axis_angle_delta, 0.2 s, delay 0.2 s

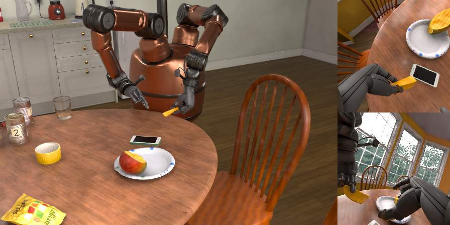R 208 -434 147, 76 2 -65, 49 -67 55, 40, tips 12 3 104, 12 76 105, 5 37 62, -8 34 55. L 297 -366 120, -71 -28 -65, -69 10 72, 1, tips 12 -29 106, 13 -48 107, 5 -36 61, -8 -34 54. Camera 1051 -1456 665, -54 75 -39, 82 58 -2

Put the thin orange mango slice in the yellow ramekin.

right position: -6.6 -7.6 0.4; rotation: 0.53 -0.29 -0.80 16.1; gripper: 4.1; thumb: 0.0 0.0 0.0; index: 0.0 0.0 0.0; middle: 0.0 0.0 0.0; ring: 0.0 0.0 0.1
left position: 0.0 0.0 0.0; gripper: 0.0; thumb: 0.0 -0.9 -0.2; index: 0.1 0.7 -0.2; middle: 0.0 0.0 0.0; ring: 0.0 0.0 0.0
